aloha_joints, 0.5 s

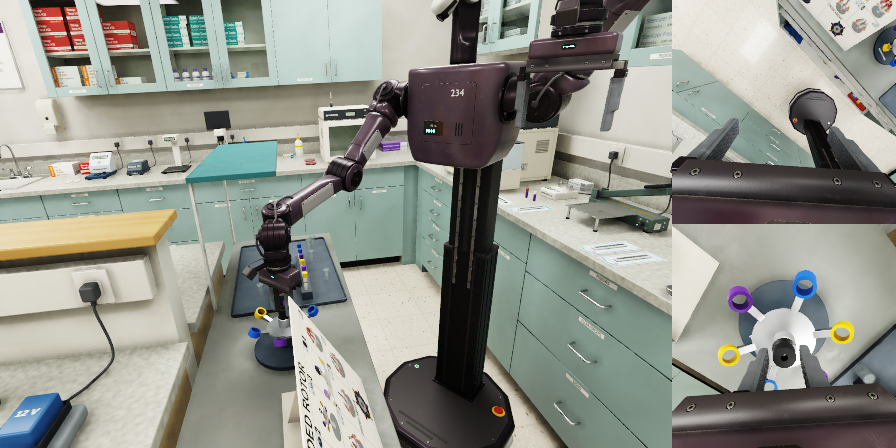R joints 44 4 -9 39 -45 -78 42, 625 -175 131, 0 -1 -100, 13 -99 1, 37. L joints -7 144 20 100 -84 54 117, 422 354 608, 0 0 -100, 0 -100 0, 110. Torso joints 940. Base. Camera 1098 518 684, -66 -66 -36, -70 72 -5
[-0.121, 2.516, 0.345, 1.748, -1.465, 0.938, 2.039, 1.00, 0.765, 0.065, -0.164, 0.674, -0.791, -1.356, 0.725, 0.34, 0.940, 0.000, 0.000, 0.000]

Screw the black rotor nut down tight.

[-0.120, 2.515, 0.345, 1.749, -1.465, 0.938, 2.039, 1.00, 0.828, 0.087, -0.231, 0.586, -0.906, -1.285, 0.468, 0.17, 0.940, 0.000, 0.000, 0.000]
